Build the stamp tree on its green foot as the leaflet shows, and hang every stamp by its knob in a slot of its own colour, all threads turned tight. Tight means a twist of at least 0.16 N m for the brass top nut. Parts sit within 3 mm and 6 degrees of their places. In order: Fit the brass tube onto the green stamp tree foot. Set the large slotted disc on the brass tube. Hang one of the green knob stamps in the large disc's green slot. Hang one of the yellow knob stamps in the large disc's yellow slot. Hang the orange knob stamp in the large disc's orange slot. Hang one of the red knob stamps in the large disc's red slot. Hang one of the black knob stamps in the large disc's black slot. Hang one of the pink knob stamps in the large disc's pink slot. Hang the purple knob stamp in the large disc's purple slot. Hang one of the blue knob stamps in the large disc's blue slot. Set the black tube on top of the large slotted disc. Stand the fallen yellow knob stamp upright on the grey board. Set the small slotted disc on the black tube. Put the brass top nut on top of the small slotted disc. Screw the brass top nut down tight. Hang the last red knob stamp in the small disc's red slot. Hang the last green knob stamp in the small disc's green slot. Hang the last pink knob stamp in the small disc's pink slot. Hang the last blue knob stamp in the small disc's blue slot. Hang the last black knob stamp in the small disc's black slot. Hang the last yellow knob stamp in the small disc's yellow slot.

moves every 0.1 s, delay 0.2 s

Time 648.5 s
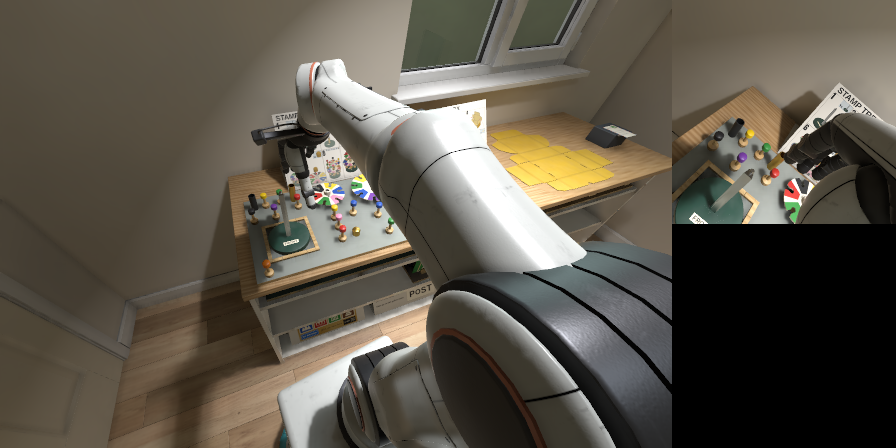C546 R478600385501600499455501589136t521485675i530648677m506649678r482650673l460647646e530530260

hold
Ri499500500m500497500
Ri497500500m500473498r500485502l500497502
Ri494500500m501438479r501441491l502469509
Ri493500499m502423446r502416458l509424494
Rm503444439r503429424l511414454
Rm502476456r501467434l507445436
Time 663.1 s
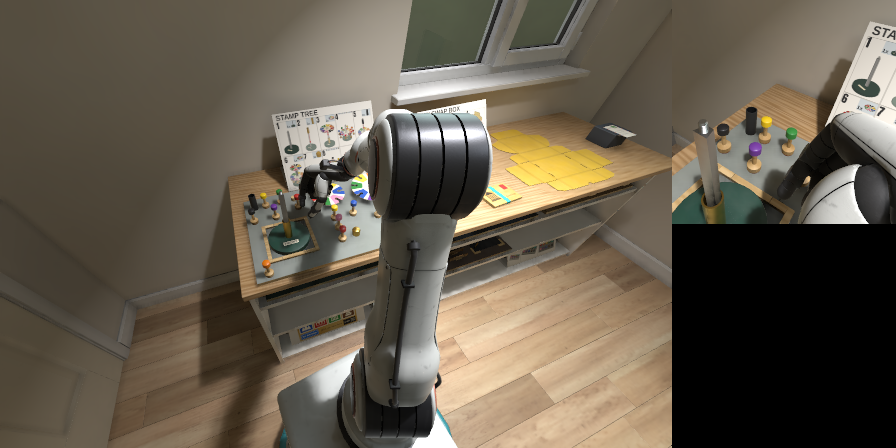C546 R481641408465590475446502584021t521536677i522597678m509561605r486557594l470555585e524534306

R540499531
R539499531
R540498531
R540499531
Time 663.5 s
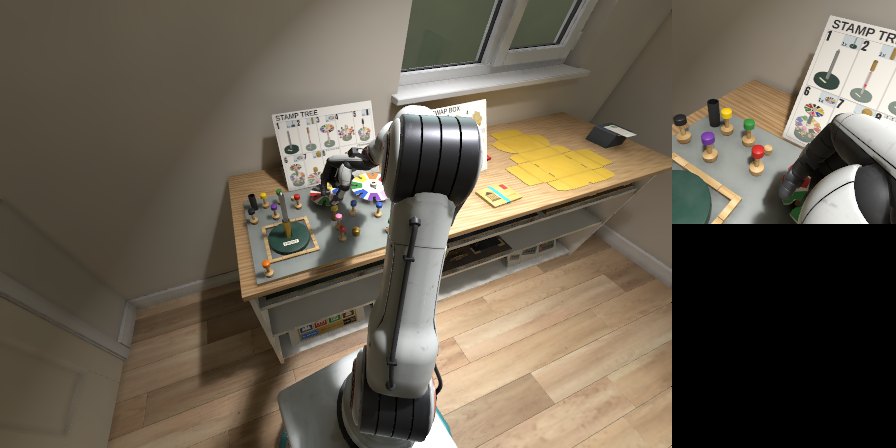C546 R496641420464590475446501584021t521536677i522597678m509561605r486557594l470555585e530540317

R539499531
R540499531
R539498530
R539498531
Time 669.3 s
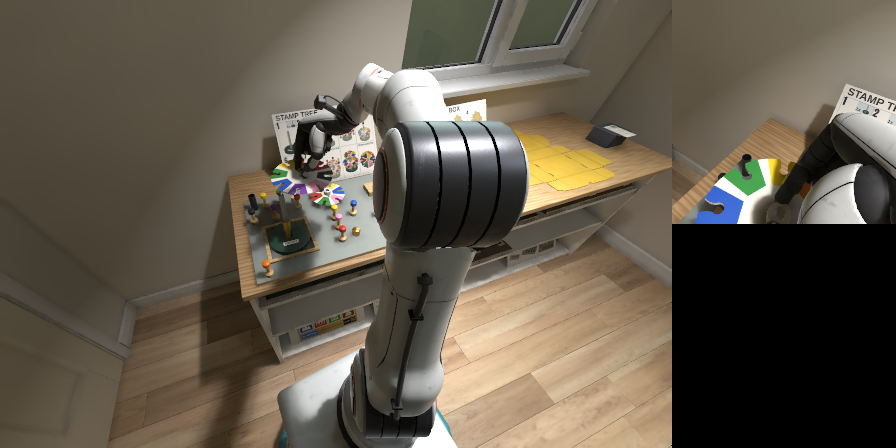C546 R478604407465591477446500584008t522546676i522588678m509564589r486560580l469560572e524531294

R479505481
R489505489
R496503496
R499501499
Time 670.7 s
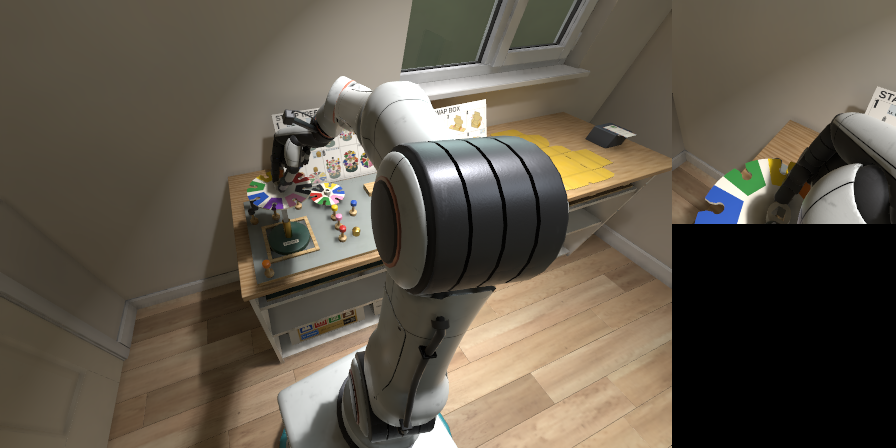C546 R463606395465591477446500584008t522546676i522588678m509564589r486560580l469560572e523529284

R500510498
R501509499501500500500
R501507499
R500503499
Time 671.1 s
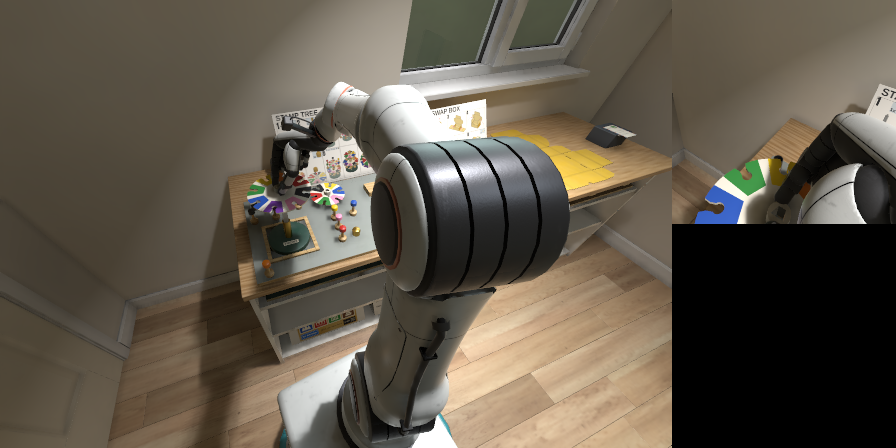C546 R463609394465591478446500584008t522546676i522588678m509564589r486560580l469560572e523529284

R502500500
hold
R500501500
R497501499
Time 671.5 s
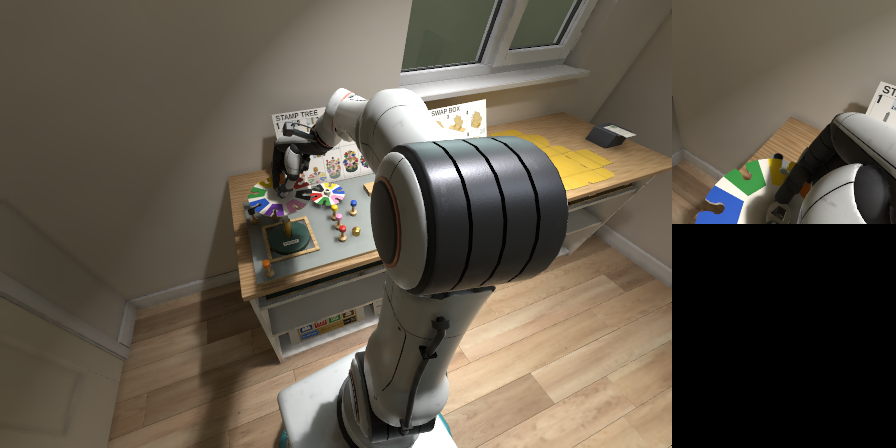C546 R463611394465591478446500584008t522546676i522588678m509564589r486560580l469560572e523529284

R499501499
R503499500
R502499499
R498499497
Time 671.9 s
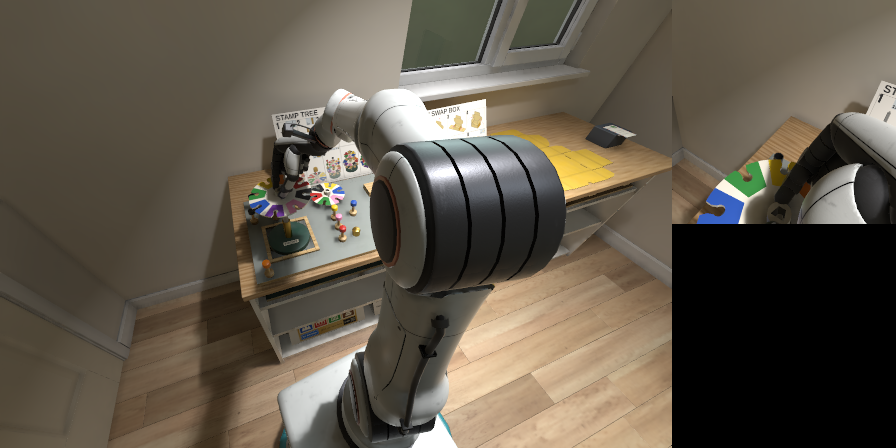C546 R463612394465591478446500584008t522546676i522588678m509564589r486560580l469560572e523529284

R500499498
R503498499
R502499500
R500500499
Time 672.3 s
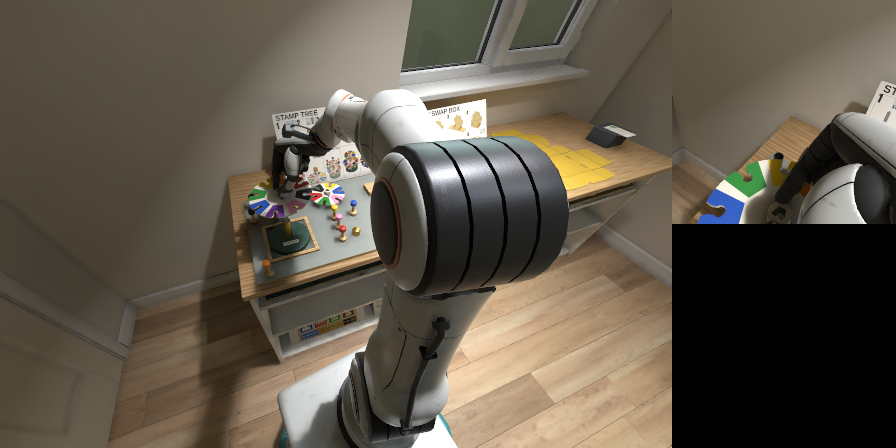C546 R463612394465591478446500584008t521547676i522588678m509564589r486560580l469560572e523529284

hold
R500501499
hold
hold
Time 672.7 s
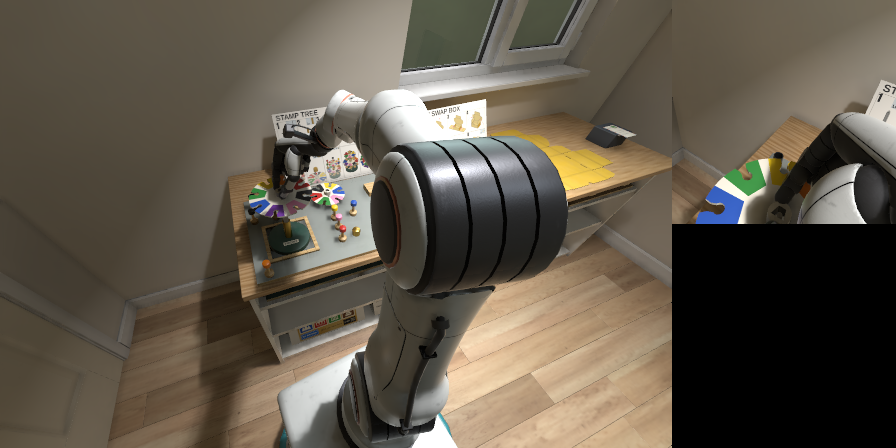C546 R463612394465591478446500584008t522547676i522588678m509564589r486560580l469560572e523529284

hold
R501504499
R501511499
R500520500
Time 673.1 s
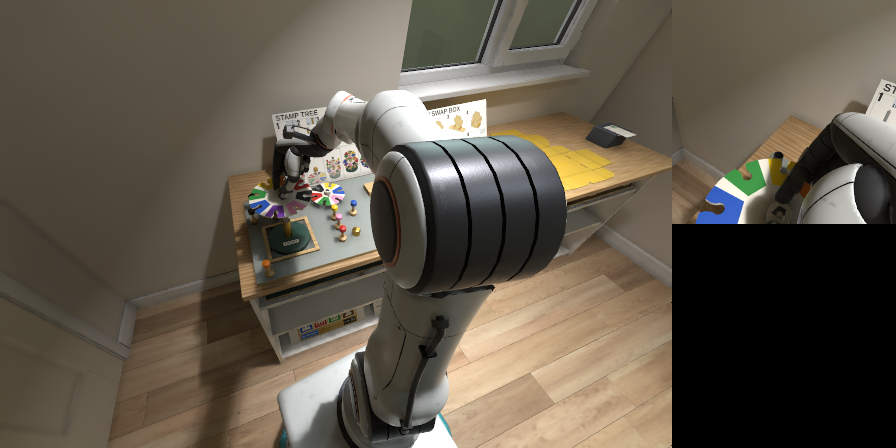C546 R463613394465591478446500584008t522547676i522588678m509564589r486560580l469560572e523529284

R500526500
R500530499
R501530499
R501529499
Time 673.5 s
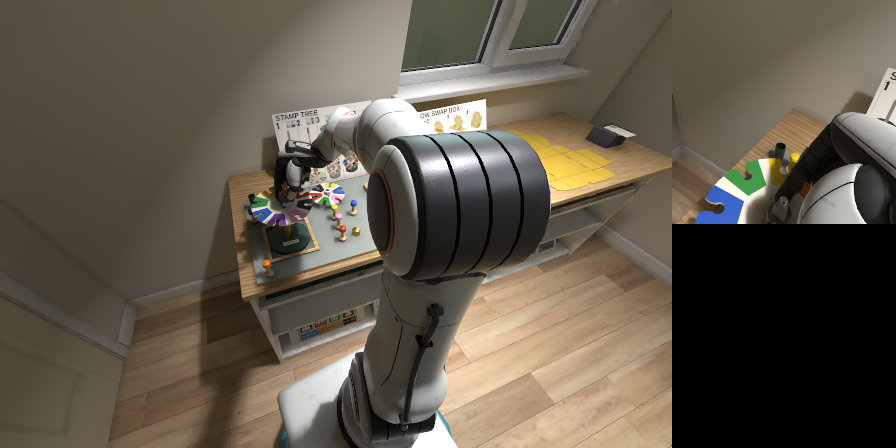C546 R463623394465591478446500584008t522547676i522588678m509564589r486560580l469560572e523530287

R500527499
R500520499
R501512499t502513496i502486496r500501499
R501505499t501504499i501495499r500501500
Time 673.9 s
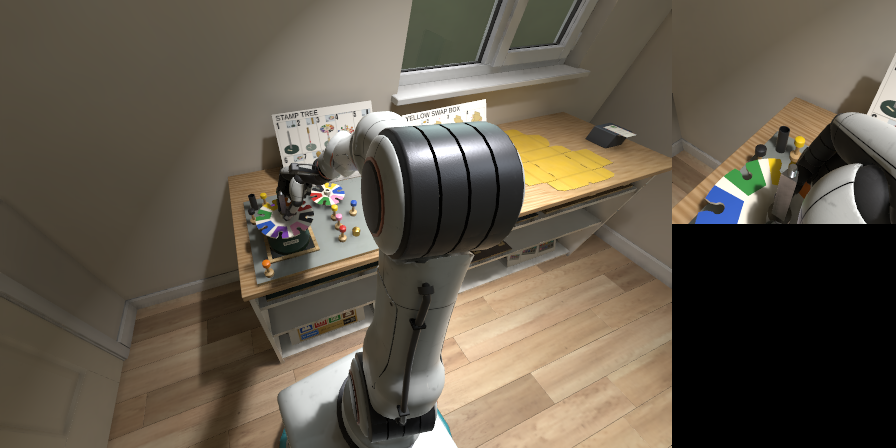C546 R463634394465591478446500584008t522547676i522588678m509564589r486560580l469560572e522531292

Rt500499500i500501500r500499500
R500500499t500499500i500501500r500499500
Rt500498500i500502500
Rt500498500i500502500
Rt500492500i500506500m500499502r500500502l500499502
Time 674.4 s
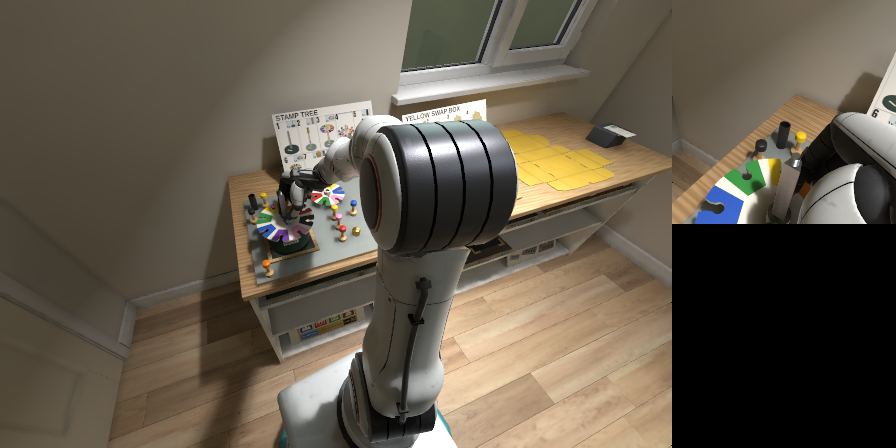C546 R463637394465591478446500584010t522545676i522590678m509564589r486560580l469560572e522531293

Rt500490500m500501505r500499505
Rt499490501m500499506l500499506
Rt499492501m500498506r500498509l502496506
Rm500499505l501498508
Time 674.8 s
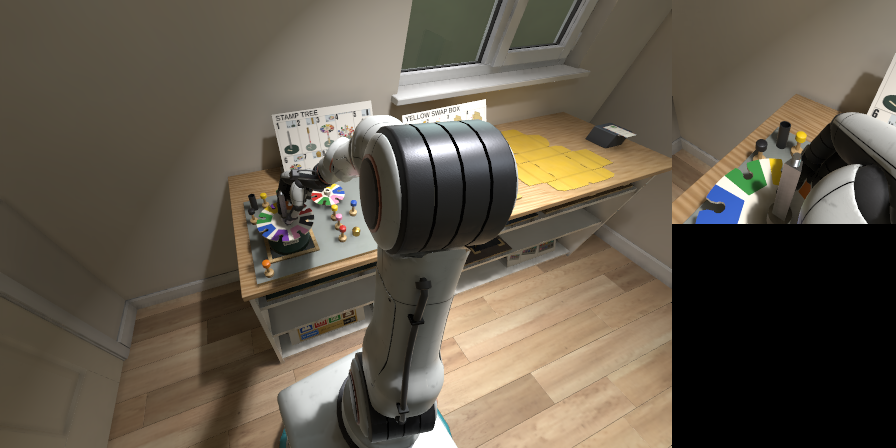C546 R463638394465591478446500584018t522540676i522595678m509563591r486559582l468559573e522531293

Ri499500500m500497506r500499506
Rt499497500m500498506l500501504
Rt499499500m499500507r499500503l501499503
Rt500505499i501496499m499502503r499500501l501499500
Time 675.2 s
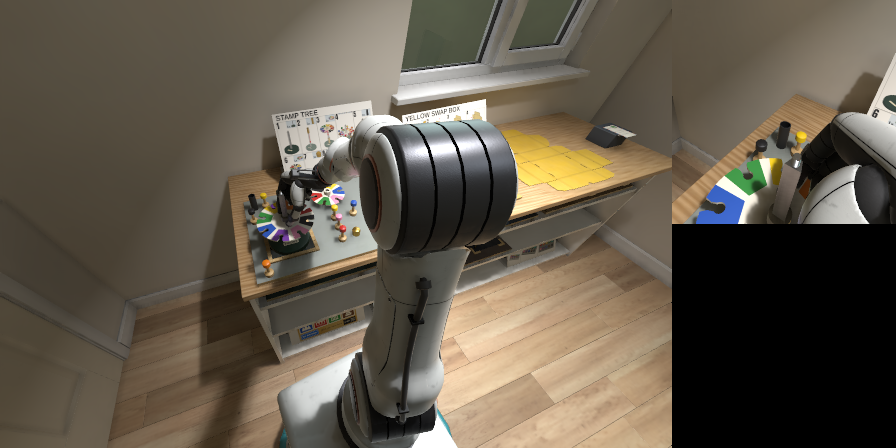C546 R463637394465591478446500584024t522534677i522597678m509562598r486557590l470556581e522531293

R501499500t500510498i501492498m500501497r500501496l501500496
R504495502t500511498i501491498r500500496l501501496
R509490507501499500500m500500495r500500496l501501496
R517488517502497498500t500494502i499506502m500500503r500500503l500500503
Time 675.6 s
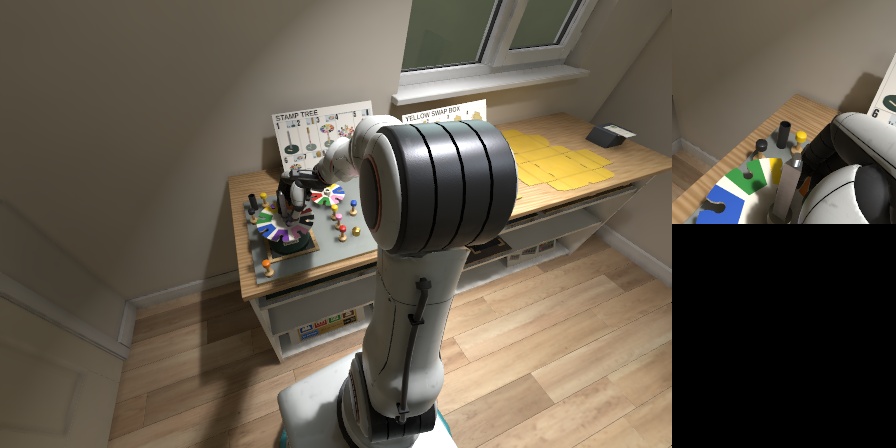C546 R463637394465591478446500584021t522536676i522595678m509561604r486557593l470555584e522531293

R523490527502495497500i499508502m499502505r500500503l500500502
R523494536503492496500
R516498530504493496500m500501503r500500503l500500502
R506500513
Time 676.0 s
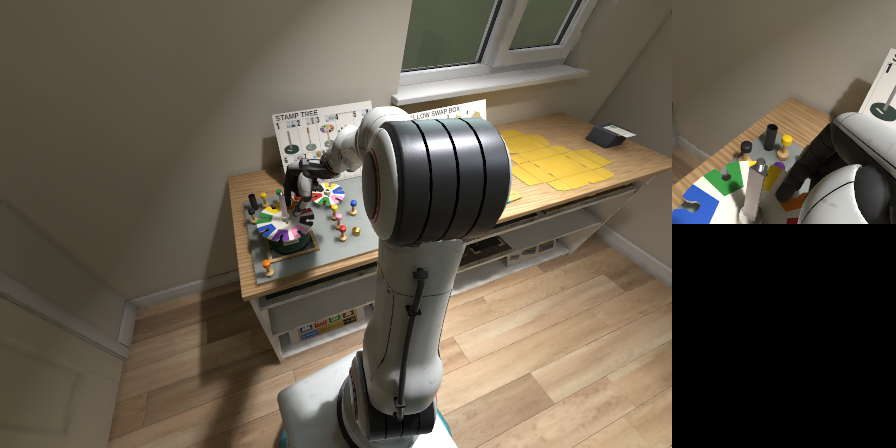C546 R470633402468592479443499582018t522538676i522595678m509561602r486557591l470556582e522532298

hold
Rl501499501
R499498500500499500500
R495496503501498499500
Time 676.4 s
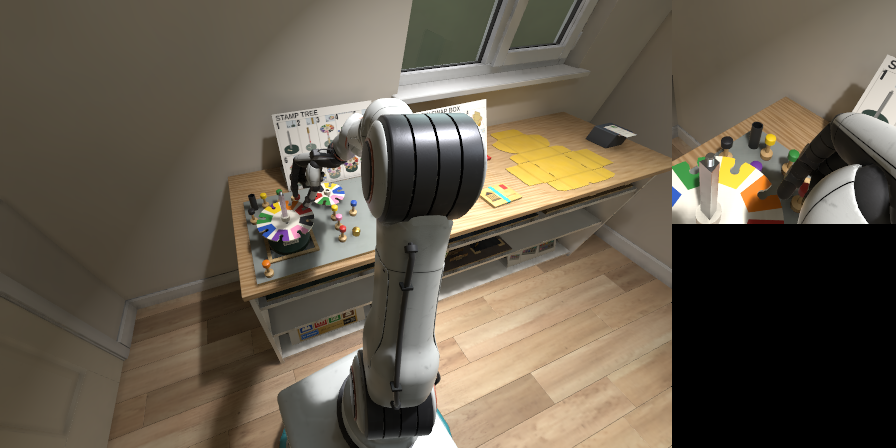C546 R474633410473594480437499578022t522536677i522597678m509562605r486557594l469556584e523534305

R487493508502497498500
R476491514503494497500
R467494519504492496500
R461501522505491495500
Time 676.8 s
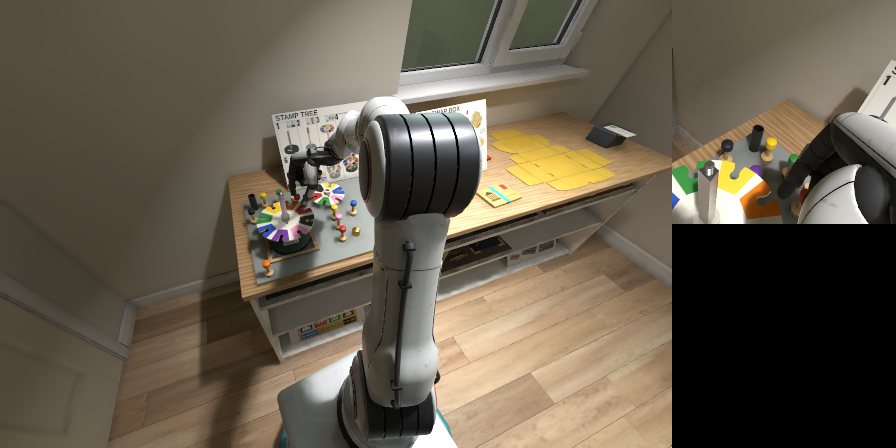C546 R471632412475595480435499576022t522536677i522597678m509562605r486557594l470555585e522535306

R460508523506490495500
R460515523507489495500
R463518521506490496500
R467519519506492496500
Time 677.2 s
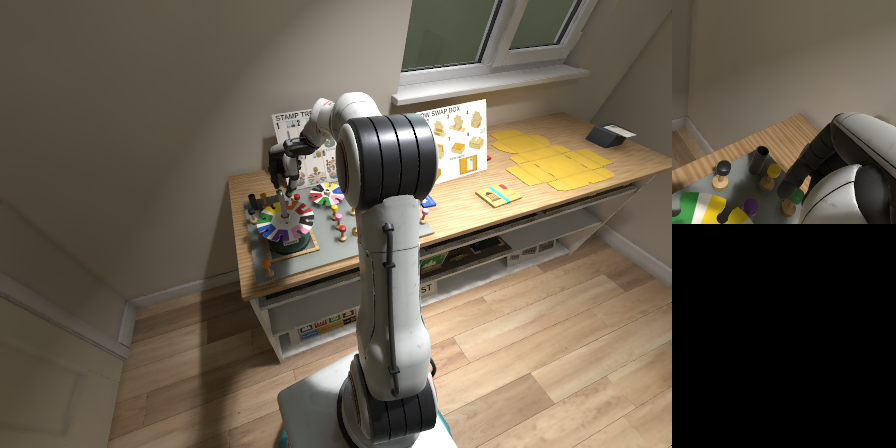C546 R456632421485597483425500566022t522536677i522597678m509562605r486557594l470555585e515540317

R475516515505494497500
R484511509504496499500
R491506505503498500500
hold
